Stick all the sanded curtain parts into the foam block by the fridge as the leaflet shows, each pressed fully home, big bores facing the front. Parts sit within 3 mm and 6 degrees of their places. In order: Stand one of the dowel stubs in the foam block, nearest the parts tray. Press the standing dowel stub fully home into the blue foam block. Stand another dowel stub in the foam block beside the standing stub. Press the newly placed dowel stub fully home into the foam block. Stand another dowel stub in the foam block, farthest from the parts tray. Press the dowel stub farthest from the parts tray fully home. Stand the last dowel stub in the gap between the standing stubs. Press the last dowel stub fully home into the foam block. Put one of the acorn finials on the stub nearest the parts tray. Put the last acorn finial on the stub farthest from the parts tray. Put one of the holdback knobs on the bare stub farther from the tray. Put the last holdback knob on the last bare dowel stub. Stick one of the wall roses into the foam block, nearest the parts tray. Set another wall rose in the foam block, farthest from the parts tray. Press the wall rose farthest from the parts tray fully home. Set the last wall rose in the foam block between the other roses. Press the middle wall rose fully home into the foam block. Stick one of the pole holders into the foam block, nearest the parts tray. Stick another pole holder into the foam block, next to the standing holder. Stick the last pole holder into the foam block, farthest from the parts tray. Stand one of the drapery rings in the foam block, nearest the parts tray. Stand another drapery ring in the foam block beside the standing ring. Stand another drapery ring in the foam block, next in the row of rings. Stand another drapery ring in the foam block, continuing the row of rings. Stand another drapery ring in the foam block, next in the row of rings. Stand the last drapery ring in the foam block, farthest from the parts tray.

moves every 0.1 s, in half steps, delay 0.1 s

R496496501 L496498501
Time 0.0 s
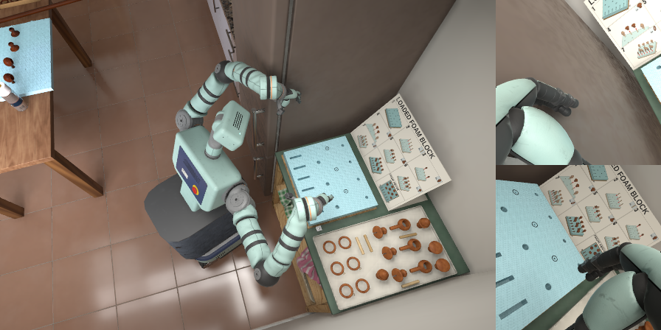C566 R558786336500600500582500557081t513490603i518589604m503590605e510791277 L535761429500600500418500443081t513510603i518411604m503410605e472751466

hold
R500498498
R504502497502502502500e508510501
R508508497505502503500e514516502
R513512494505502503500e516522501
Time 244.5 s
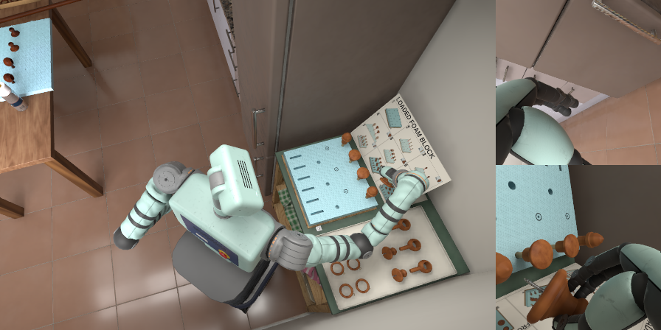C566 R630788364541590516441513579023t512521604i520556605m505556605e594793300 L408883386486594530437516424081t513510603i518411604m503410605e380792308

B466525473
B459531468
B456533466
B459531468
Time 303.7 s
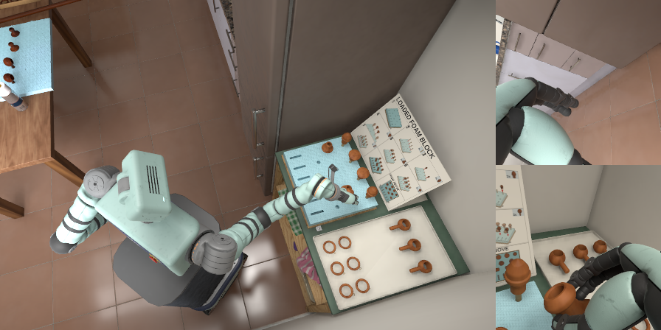C566 R591794352534583544580499440023t513520604i520554606m506557605e506807330 L349883382486594530438516423081t513510603i518411604m503410605e323792305

R500508593545470473500e512544418
R502520594548470476500e517536415
R503532594548470478500e508526432
R505548588546472482500
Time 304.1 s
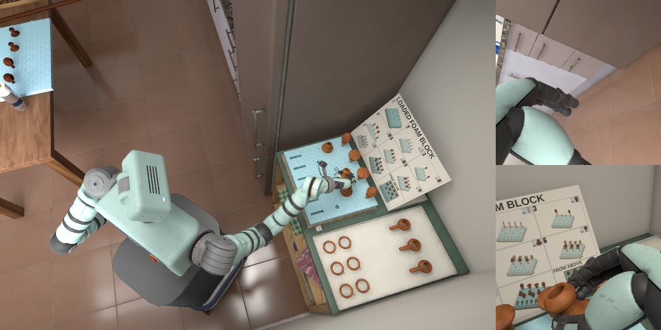C566 R592796374535556575591499458023t513520604i520554606m506556605e507815315 L349883382486594530438516423081t513510603i518411604m503410605e323792305

R505562580543474485500
R502576561534480489500
R502582540523486492500
R501568521514492495500
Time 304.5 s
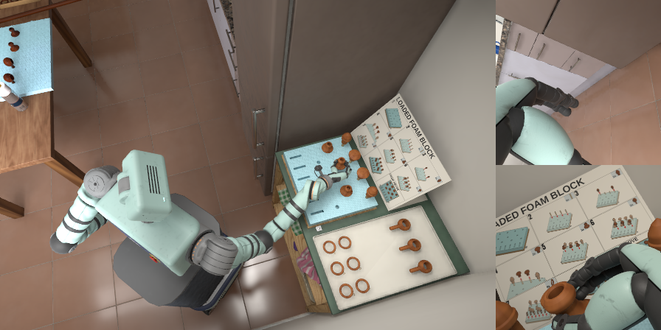C566 R592811391526530592596499473023t513520604i520554606m506556605e507818309 L349883382486594530438516423081t513510603i518411604m503410605e323792305

R500550506
R498526499
R499506498t502508499
hold
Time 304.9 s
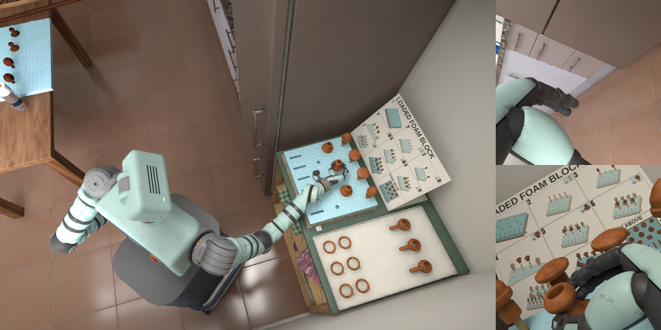C566 R592820393524526594597499475023t513520604i520554606m506556605e505819309 L349883382486594530438516423081t513510603i518411604m503410605e323792305

hold
R502502501
R504506501
R506508500501500502500
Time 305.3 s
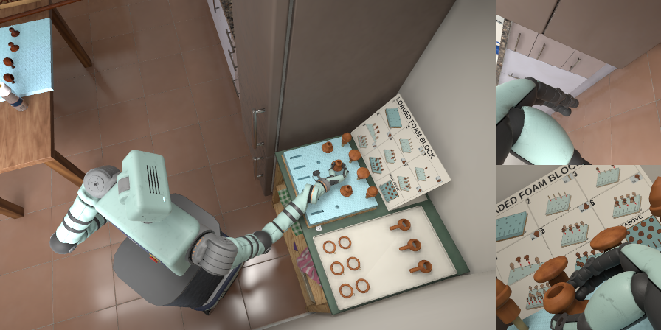C566 R593821393524526594597499476023t514520605i520554606m506556605e506819309 L349883382486594530438516423081t513510603i518411604m503410605e323792305

R506508500
R502506499
R500504500
R500506500
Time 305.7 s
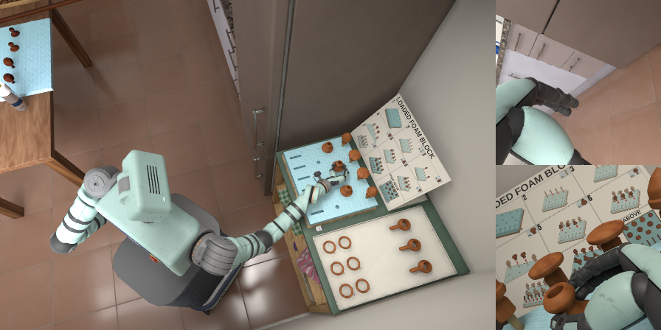C566 R594823393524525594597500476023t514520605i520554606m506556605e506818309 L349883382486594530438516423081t513510603i518411604m503410605e323792305

R498506499
hold
hold
hold
Rt500508498
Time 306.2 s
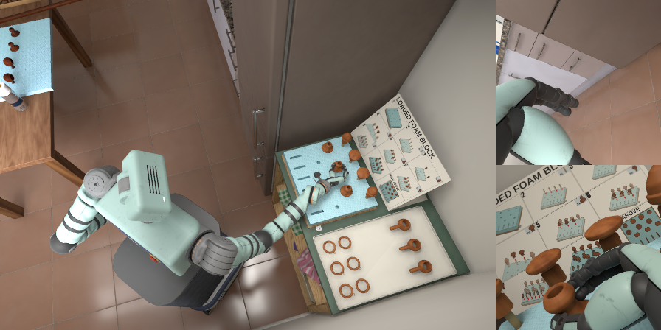C566 R594824393524525594597500475023t514520605i520554606m506556605e506818309 L349883382486594530438516423081t513510603i518411604m503410605e323792305

hold
hold
hold
R500504500
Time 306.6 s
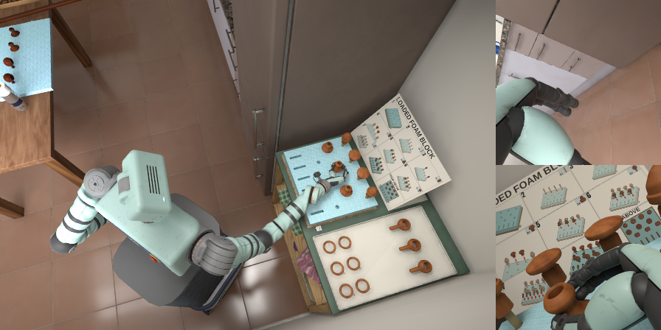C566 R594824393524525594597500475023t513520605i520554606m506556605e506818309 L349883382486594530438516423081t513510603i518411604m503410605e323792305

R500510500
R498512499
R498512499
hold
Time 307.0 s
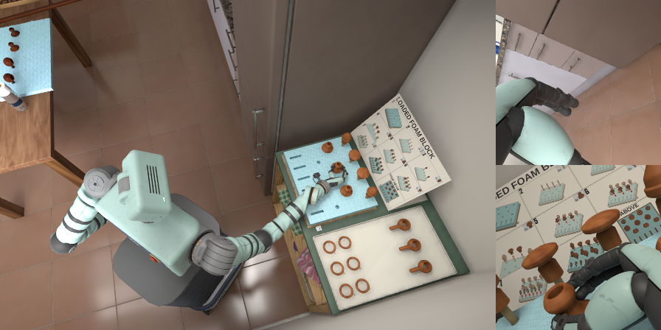C566 R594827393524525594597500475023t513520604i520554606m506556605e506818309 L349883382486594530438516423081t513510603i518411604m503410605e323792305

hold
hold
Rt500504499i500498499m500498499
Rt501500500i500500501m500499500
R500498500t500499500i500501500m500501500
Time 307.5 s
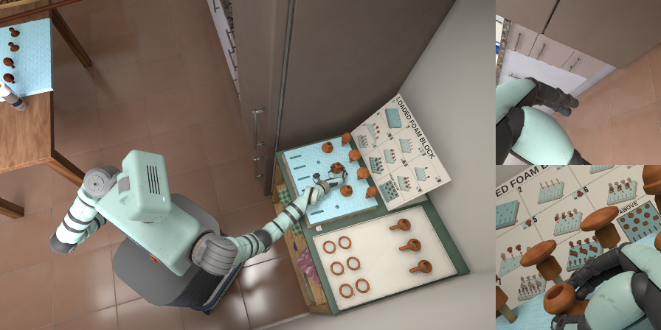C566 R594828393524525594597500475023t513519604i520554606m506556605e505818310 L349883382486594530438516423081t513510603i518411604m503410605e323792305

Rt500499500i500502500m500502500
Rt500498500i500503500m500503500
Rt500497500i500503500m500503500
Rt500494500i500509500m500506500
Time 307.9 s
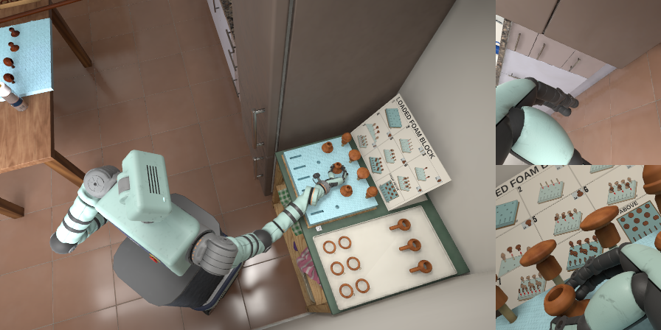C566 R594828393524525594597500475028t513518605i520557606m506559605e506818310 L349883382486594530438516423081t513510603i518411604m503410605e323792305

Rt500497500
Ri500505499
hold
hold
hold
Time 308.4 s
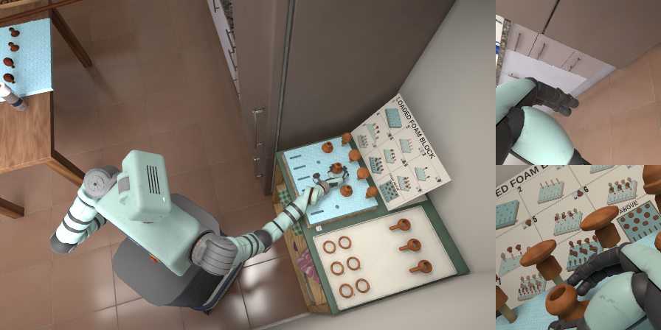C566 R594828393524525594597500475038t513514605i520565605m506564605e506818310 L349883382486594530438516423081t513510603i518411604m503410605e323792305

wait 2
R498496499491500502500
R498492501478500504500
R497490503471500509500e519490499
R497492503468500510500
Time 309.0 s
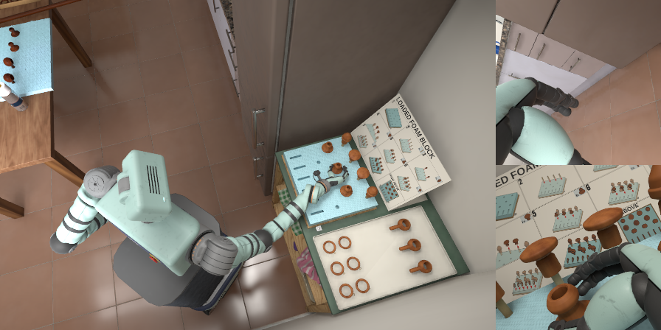C566 R593828393523536590597500475038t513514605i520565605m506564605e506818310 L349883382486594530438516423081t513510603i518411604m503410605e323792305

R498492501474500505500
R498496501487500503500
R499496502
hold
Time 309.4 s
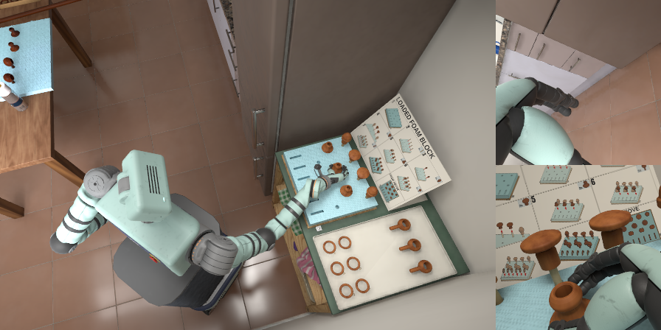C566 R593828394521550584597500475038t513514605i520565605m506564605e509816311 L349883382486594530438516423081t513510603i518411604m503410605e323792305

hold
Rt500506500i500495500m499495500
R500498500
Rt500506500i500495500m500495500
Rt500505500i499496500m500495500
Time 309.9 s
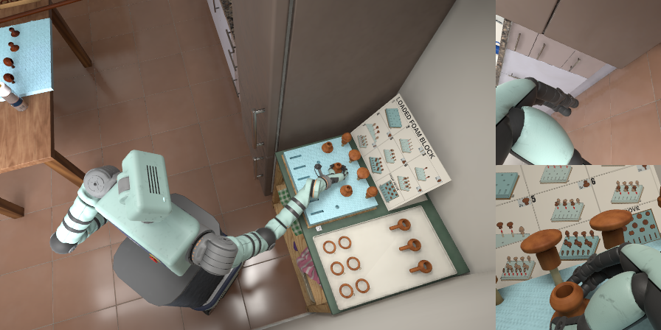C566 R593828394521550584597500475029t513519605i520560605m505560605e509816311 L349883382486594530438516423081t513510603i518411604m503410605e323792305

Rt500504500i500496500m500495500
Rt500504500i500496500m500500499
Rt500502499i499500500m500498499
Rt500506498i499499499m500496498
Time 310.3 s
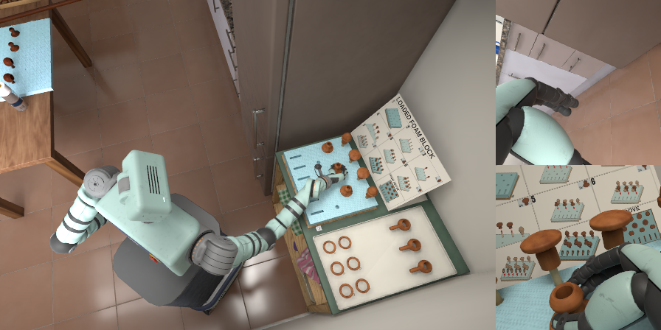C566 R593828394521550584597500475024t513521605i520557605m505559605e509816311 L349883382486594530438516423081t513510603i518411604m503410605e323792305

Rt500508498i499498499m500495499
hold
Rt500506499i500497500
hold
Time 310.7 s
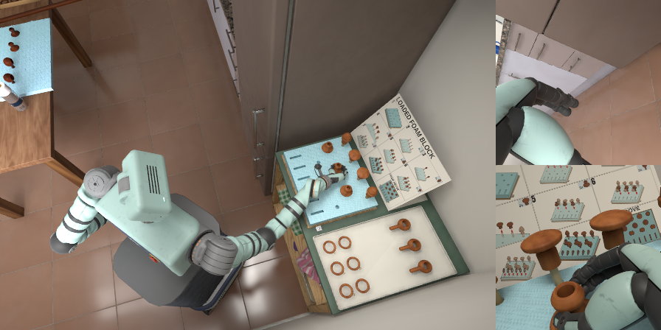C566 R593828394521550584597500475023t513523604i519558605m506558605e509816311 L349883382486594530438516423081t513510603i518411604m503410605e323792305

R498498499t500508498i500496499m499493498
R500504500t501515496i499493498m499490497
R501510498t502520493i499491497m499488495
R501516498t502522492i499490497m499487495
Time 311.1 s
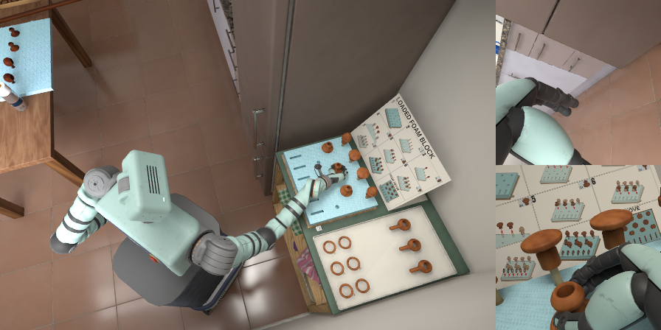C566 R593828394522550584597500475021t513524604i519557605m506558605e509816311 L349883382486594530438516423081t513510603i518411604m503410605e323792305

R500520500t502524491i499489497m499485494
R500520500t501523491
hold
Rt499522491
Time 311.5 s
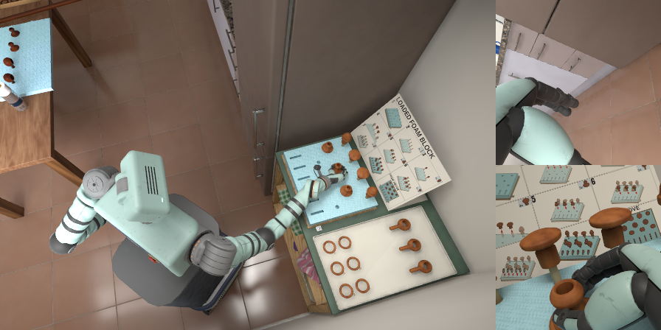C566 R593829394522549584597499475020t515525604i520556605m508558605e509815311 L349883382486594531438516423081t513510603i518411604m503410605e323792305

hold
hold
R502518499
R502520499
Rt501523491m497486495
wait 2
R501502498t500522491i499491497
R499488498t499521492m497487496
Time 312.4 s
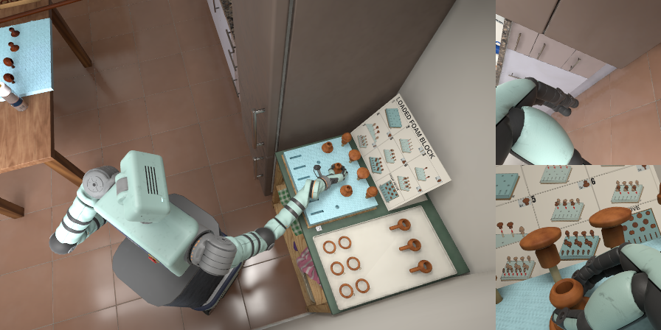C566 R593829394522549584597498475019t516525604i520555605m508559605e509816311 L349883382486594531438516423081t513510603i518411604m503410605e323792305

R499486498t500520493
hold
Rt502519493i499492498
Rm499488496
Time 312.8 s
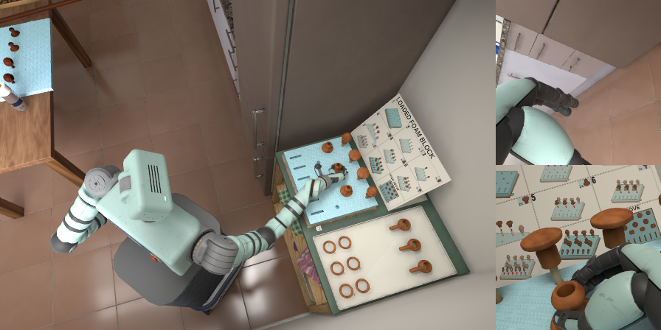C566 R593828394521550584597500475020t514525604i519555605m506559605e509816311 L350883383486594530438516423081t513510603i518411604m503410605e323792305

Rt501515495i500494498m499491497
R498494499t501505499i500498499m500497499
R499496502t500499500i501500500m500501500
Rt500499500i500501500
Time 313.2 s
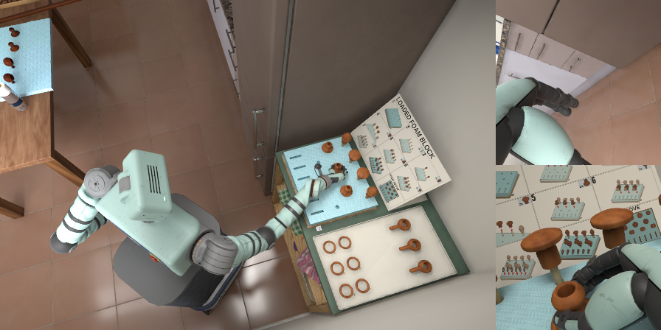C566 R593828394521550584597500475021t513524604i519556605m506559605e509816312 L349883382486594530438516423081t513510603i518411604m503410605e323792304

Rt501498500i500502500m500503500
R498498499t501498500i500502500m500503500
Rt500493500i500505500m500506500
Rt499488500i501512500m500509500
Ri501509500m499506500
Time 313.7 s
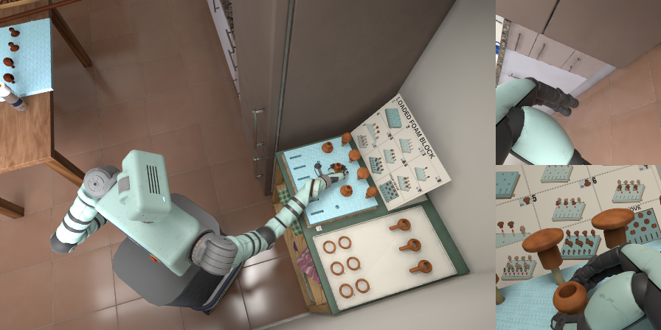C566 R593828395521550584597500475032t514519604i519561605m506564605e509815312 L349883382486594530438516423081t513510603i518411604m503410605e323792305

Ri501505500
R501500498
hold
hold
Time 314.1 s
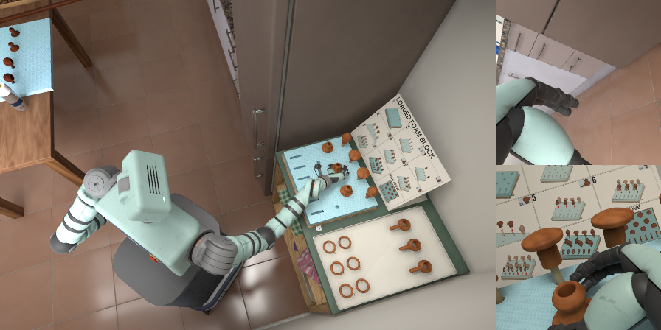C566 R593828394521550584597500475046t513510604i520569605m505569605e509815312 L349883382486594530438516423081t513510603i518411604m503410605e323792305

hold
R498486499
R498474499
R499464498
R501456498
